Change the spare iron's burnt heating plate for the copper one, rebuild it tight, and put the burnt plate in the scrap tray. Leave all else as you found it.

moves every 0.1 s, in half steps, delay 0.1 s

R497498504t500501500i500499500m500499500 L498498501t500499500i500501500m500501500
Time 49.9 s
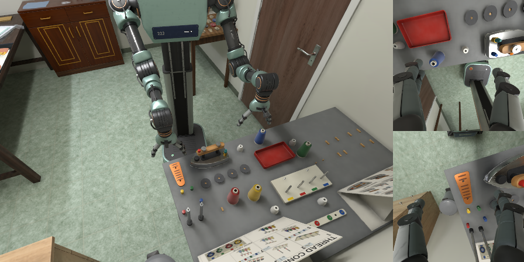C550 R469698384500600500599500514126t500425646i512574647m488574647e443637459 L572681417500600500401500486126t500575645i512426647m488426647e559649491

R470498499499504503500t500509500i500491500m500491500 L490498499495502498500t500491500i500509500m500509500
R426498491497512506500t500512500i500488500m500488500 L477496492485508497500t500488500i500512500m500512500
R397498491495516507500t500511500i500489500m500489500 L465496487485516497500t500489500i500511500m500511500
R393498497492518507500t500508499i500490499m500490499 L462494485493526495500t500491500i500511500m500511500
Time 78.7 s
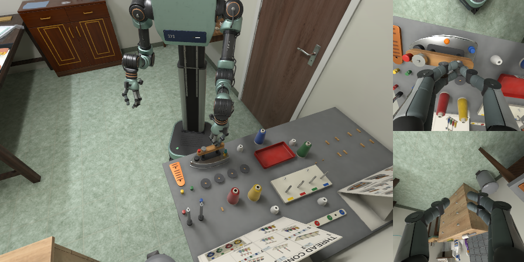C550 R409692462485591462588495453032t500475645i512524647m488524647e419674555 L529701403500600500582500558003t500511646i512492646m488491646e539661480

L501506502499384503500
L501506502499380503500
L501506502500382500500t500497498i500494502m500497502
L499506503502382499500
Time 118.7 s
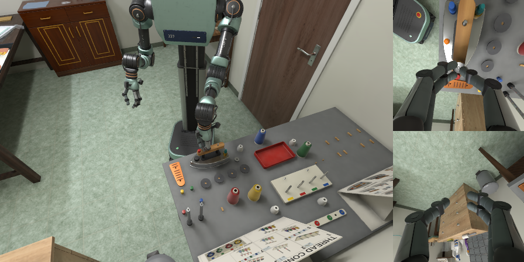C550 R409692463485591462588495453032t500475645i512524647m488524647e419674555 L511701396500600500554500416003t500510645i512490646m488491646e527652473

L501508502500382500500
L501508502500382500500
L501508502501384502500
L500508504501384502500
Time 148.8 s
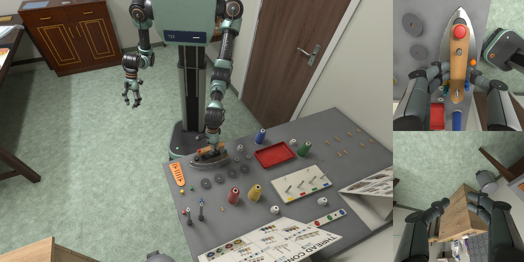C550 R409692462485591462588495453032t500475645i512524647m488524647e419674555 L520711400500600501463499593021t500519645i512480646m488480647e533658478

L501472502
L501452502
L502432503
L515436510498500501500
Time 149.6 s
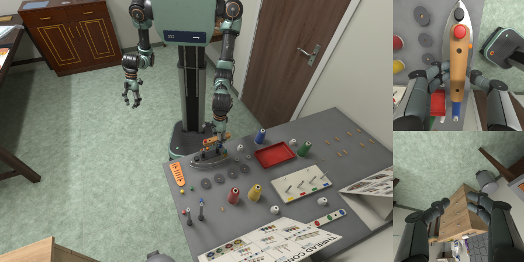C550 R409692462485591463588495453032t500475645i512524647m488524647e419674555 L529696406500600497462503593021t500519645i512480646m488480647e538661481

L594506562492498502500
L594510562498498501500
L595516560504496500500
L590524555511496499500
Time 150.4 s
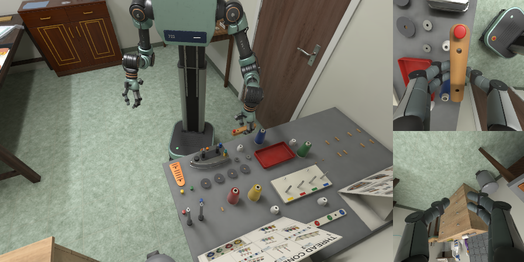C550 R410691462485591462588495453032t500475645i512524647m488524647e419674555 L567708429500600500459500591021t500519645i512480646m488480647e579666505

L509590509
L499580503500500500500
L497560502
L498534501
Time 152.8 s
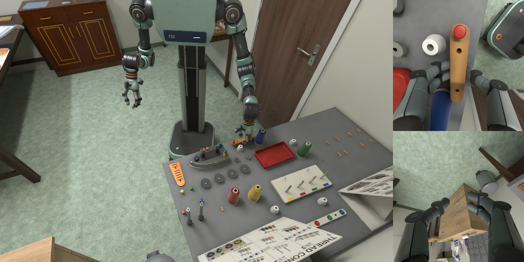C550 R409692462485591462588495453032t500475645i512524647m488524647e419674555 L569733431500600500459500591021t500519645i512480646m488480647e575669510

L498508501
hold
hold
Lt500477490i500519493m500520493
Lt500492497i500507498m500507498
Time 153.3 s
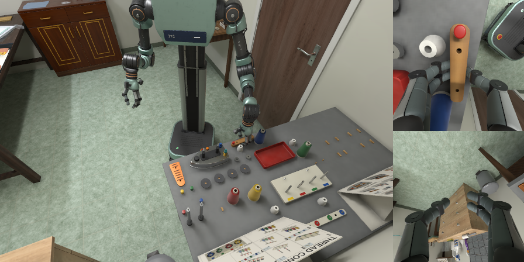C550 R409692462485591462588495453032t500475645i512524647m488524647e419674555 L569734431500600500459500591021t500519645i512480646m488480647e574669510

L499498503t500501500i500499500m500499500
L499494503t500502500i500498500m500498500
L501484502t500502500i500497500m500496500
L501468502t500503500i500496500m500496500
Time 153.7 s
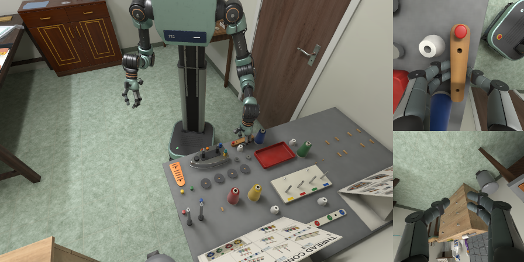C550 R409692462485591462588495453032t500475645i512524647m488524647e419674555 L569734431500600500459500591026t500522645i512479647m488479647e574669510

L499446503t500508500i500492500m500492500
L496430500i500494500m500494500
L483430489500502500500
L462438477
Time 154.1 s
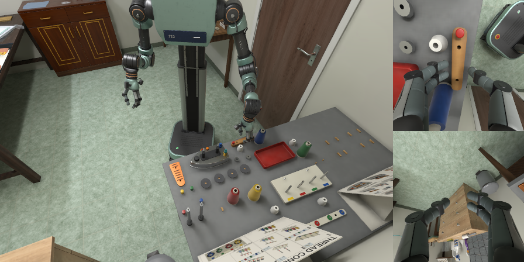C550 R409692462485591462588495453032t500475645i512524647m488524647e419674555 L569724431500600500459500591038t500528645i512472647m488472647e577668510

L443440467500502500500
L435442461
L430442456
L427440456497502499500
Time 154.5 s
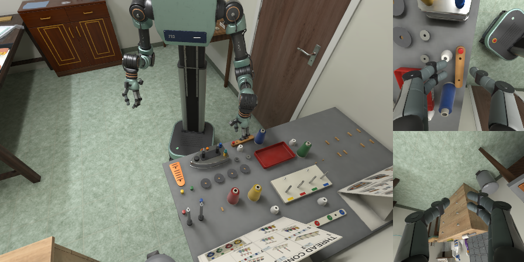C550 R409692462485591463588495453032t500475645i512524647m488524647e419674555 L558711424500600500460500592042t500530645i512471647m488471647e568669501

L426444457493502499500
L423454456491502500500
L420472451498502501500
L418488447506504499500
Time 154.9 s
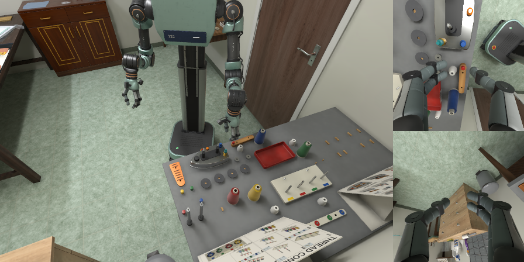C550 R409692462485591462588495453032t500475645i512524647m488524647e419674555 L542700414500600496461504592042t500530645i512471647m488471647e551668491

L422498450506504499500
L431500458
L447500470
L467498482
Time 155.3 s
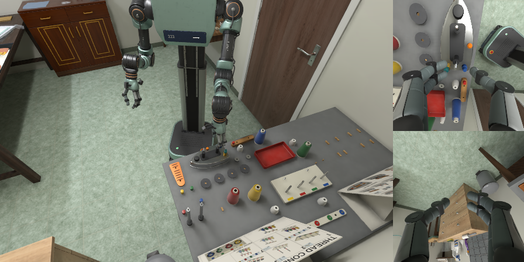C550 R409692462485591463588495453032t500475645i512524647m488524647e419674555 L524699402500600500463500593042t500530645i512471647m488471647e534659479

L484498493
hold
hold
hold
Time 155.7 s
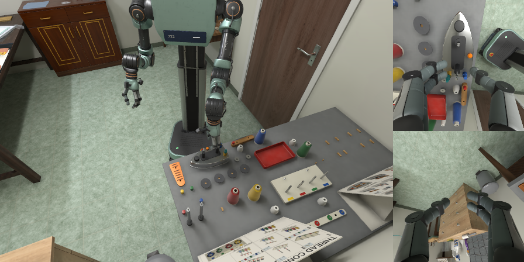C550 R409692462485591462588495453032t500475645i512524647m488524647e419674555 L521699400500600499463501593042t500530645i512471647m488471647e533658477

hold
L501498502
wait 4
L503498501
hold
hold
hold
L501510502t500508500i500492500m500492500
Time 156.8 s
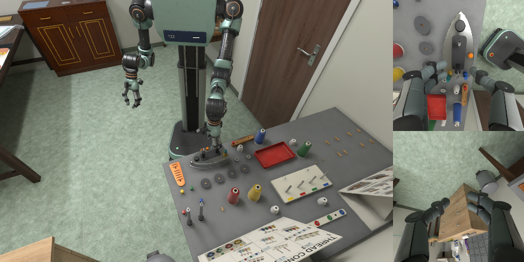C550 R409692462485591462588495453032t500475645i512524647m488524647e419674555 L521699400500600499463501593042t500530645i512471647m488471647e533658477

L501522502t500517500i500483500m500483500
L501530502503500501500t500524500i500476500m500476500
L503530501t500526500i500473500m500473500
L503530501t500524500i500475500m500475499
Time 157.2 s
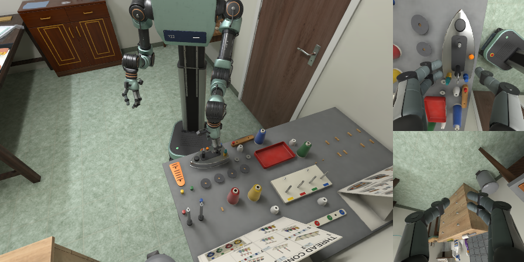C550 R409692462485591462588495453032t500475645i512524647m488524647e419674555 L521704400500600501463499593078t500548646i512453647m488453647e534658477

L501530502
L500530504t500509499
L501530502
L501530502t500502500
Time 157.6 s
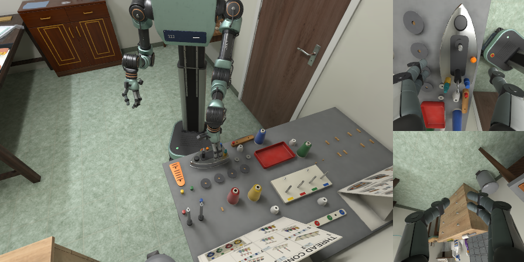C550 R409692462485591462588495453032t500475645i512524647m488524647e419674555 L521710400500600501463499593117t500568646i512433647m488433647e534658478

L501530502t500501500
L501530502
L501530502
L501532502
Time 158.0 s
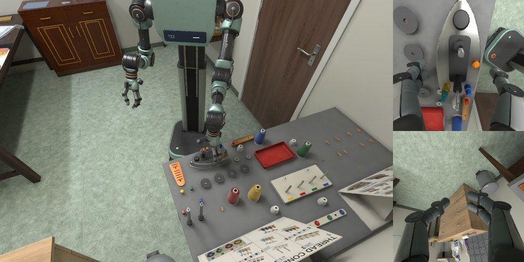C550 R409692462485591462588495453032t500475645i512524647m488524647e419674555 L521718400500600501463499593120t500569645i512433647m488432647e534659478

L501536502
L501534502
L501530502
L501516502
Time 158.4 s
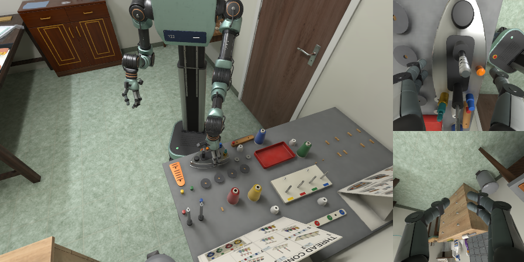C550 R409692462485591462588495453032t500475645i512524647m488524647e419674555 L521726400500600501463499593119t500569645i512433647m488432647e535658477

L499504503
hold
hold
Lt500495500i500503499m500504500
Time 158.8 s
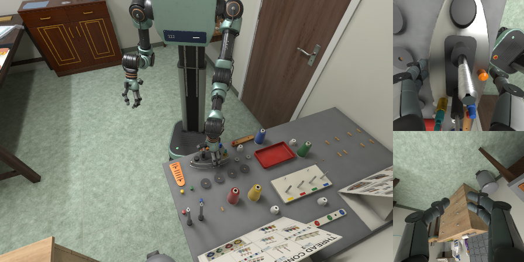C550 R409692462485591462588495453032t500475645i512524647m488524647e419674555 L521728400500600501463499593119t500569645i512433647m488432647e535658477

Lt500487500i500511499m500512500
Lm500512500
Lt500491500i500512500m500512500
Lt500502500i500506500m500499500
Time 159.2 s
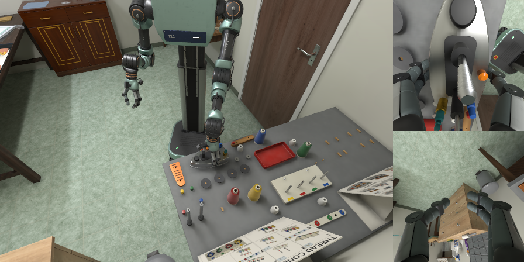C550 R409692462485591462588495453032t500475645i512524647m488524647e419674555 L521728400500600500463500593100t500559645i512443646m488441646e535658477

Lt500499502i500505501m500506501
Lt500484503i500514502m500516502
L502498503t500469501i500524501m500526501
Lt500465499i500526500m500528500
Lt500464497i500529498m500530499
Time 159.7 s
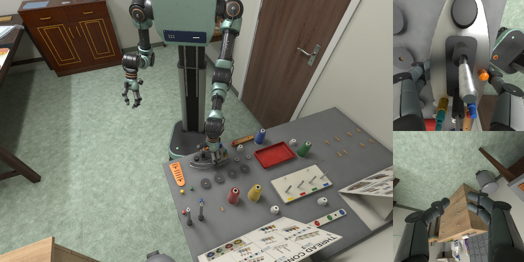C550 R409692462485591462588495453032t500475645i512524647m488524647e419674555 L521728400500600501463499593097t500558647i512445647m488443647e535658477

Lt500464497m500531499
hold
L501496502
L501482502
L501462502
L501432502
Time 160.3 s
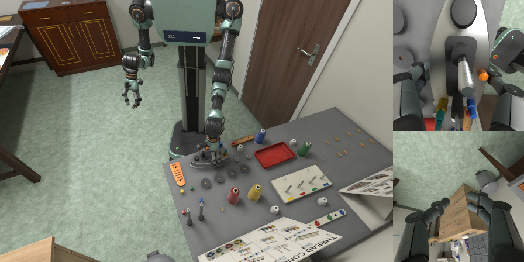C550 R409692462485591463588495453032t500475645i512524647m488524647e419674555 L521725400500600501463499593097t500558646i512445647m488443647e535659478

L501408502
L499392503
L501386502
L502400503
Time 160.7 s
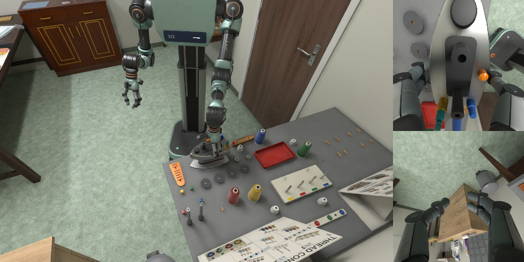C550 R409692462485591462588495453032t500475645i512524647m488524647e419674555 L521707400500600500463500593097t500558646i512445647m488443647e534659478

L508416502
L530446509496500500500
L556476515491500500500
L583496522491502500500
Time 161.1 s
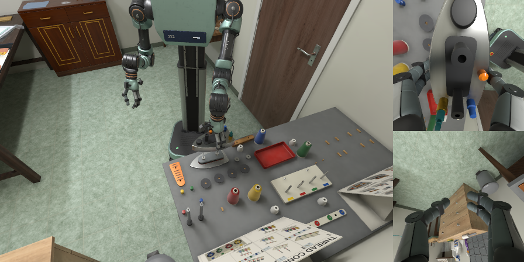C550 R409692462485591463588495453032t500475645i512524647m488524647e419674555 L527693401500600497463503593097t500558646i512445647m488443647e538659478

L599500523491502500500
L605502524497500499500
L603502525503500501500
L603502525506500499500
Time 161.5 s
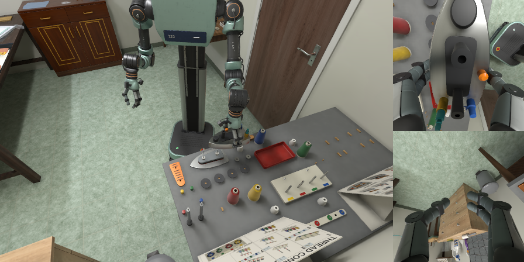C550 R410692462485591462588495453032t500475645i512524647m488524647e419674555 L550694406499600494464505593097t500558646i512445647m488443647e558663484

L601504526508500498500
L602504531508500498500
L603504534506500499500
L600504536
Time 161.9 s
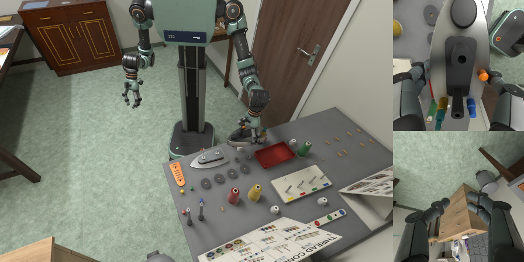C550 R410692462485591462588495453032t500475645i512524647m488524647e419674555 L572696412500600499464500593097t500558646i512445647m488443647e577660489

L600506541
L600504541
L597504540
L597504542
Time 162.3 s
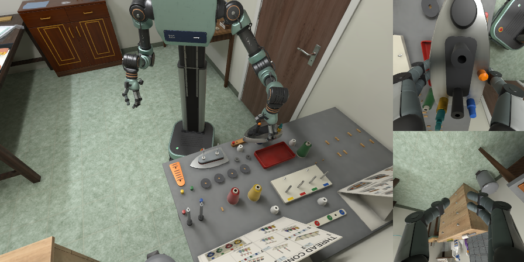C550 R410691462485591462588495453032t500475645i512524647m488524647e419674555 L591698419500600500464500593097t500558646i512445647m488443647e593654496

L593504544
L594504546
L593504549
L594504551500502500500
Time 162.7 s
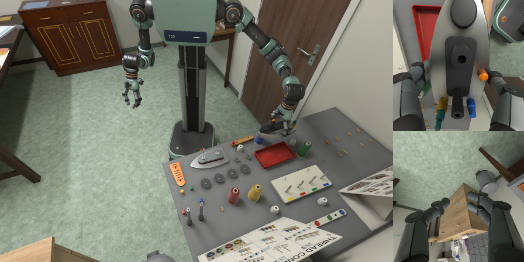C550 R410692462485591462588495453032t500475645i512524647m488524647e419674555 L615701429500600500464500593097t500558646i512445647m488443647e613638509

L593508552
L587520550
L582536548
L576548547
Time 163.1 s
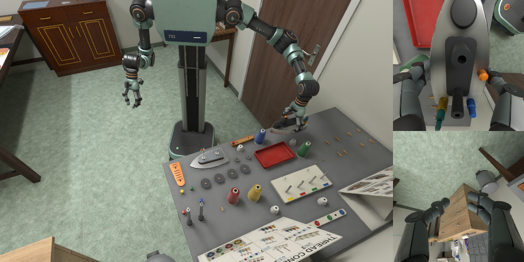C550 R410691462485591462588495453032t500475645i512524647m488524647e419674555 L632706438499600500465500594097t500558646i512445647m488443647e620628514

L572554547
L565558544
L553556537
L530544522
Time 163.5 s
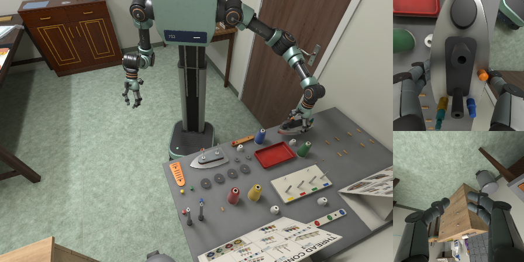C550 R410691462485591462588495453032t500475645i512524647m488524647e419674555 L649721448499600500465500594097t500558646i512445647m488443647e617633515

L512530509
L502514503
hold
hold
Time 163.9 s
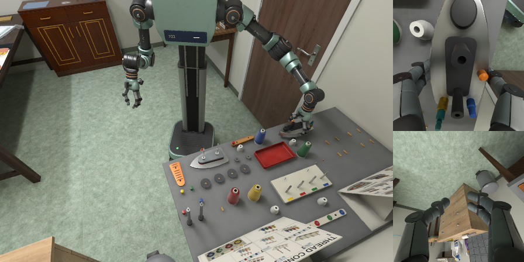C550 R410692462485591463588495453032t500475645i512524647m488524647e419674555 L651726449499600500465500594097t500558646i512445647m488443647e615637513

hold
hold
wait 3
L497492502
L495492503
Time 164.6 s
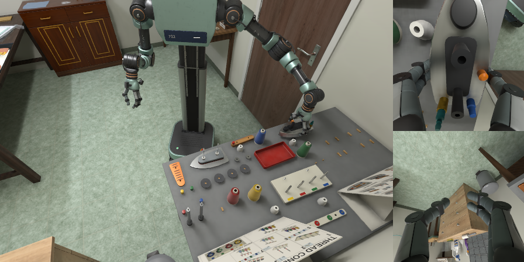C550 R410692462485591463588495453032t500475645i512524647m488524647e419674555 L651726449500600500465500594097t500558646i512445647m488443647e615637513

L495492503
hold
hold
L498504501
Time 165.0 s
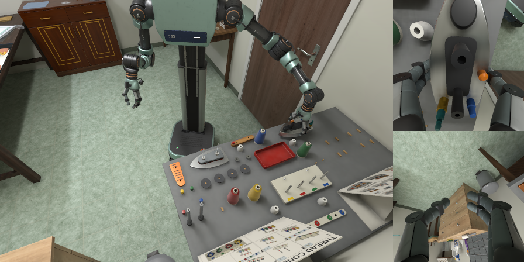C550 R410691462485591462588495453032t500475645i512524647m488524647e419674555 L651726449500600500465500594097t500558646i512445647m488443647e615636514

L498514501499502498500
L497516502
L497512502501500497500
L498508501
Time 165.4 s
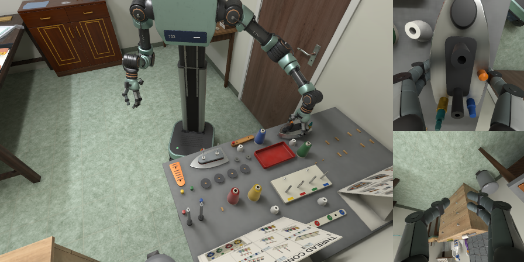C550 R410692462485591463588495453032t500475645i512524647m488524647e419674555 L651729449500600500466500594097t500558646i512445647m488443647e613639512

L498504501
hold
hold
hold
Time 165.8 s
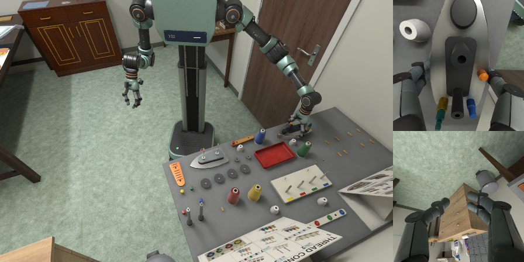C550 R410691462485591462588495453032t500475645i512524647m488524647e419674555 L651731449501600500465500594097t500558646i512445647m488443647e612641511

L499500503t500474500i500522500m500523500
Lt500491501i500507501m500508501
L497498504t500501500i500499500m500499500
L497494504t500502500i500498500m500498500
